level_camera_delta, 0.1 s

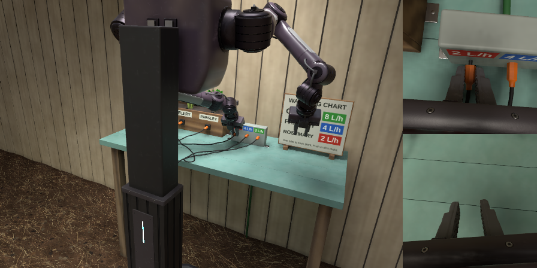R 407 374 1065, 16 85 50, 95 0 -30, 28. L 197 516 1424, 25 84 48, 88 0 -47, 14. Base. Camera 1394, 1 35 94, 100 -3 0

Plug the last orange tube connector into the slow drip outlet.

R500500501500500500500 L503499507500500500487 B500500500
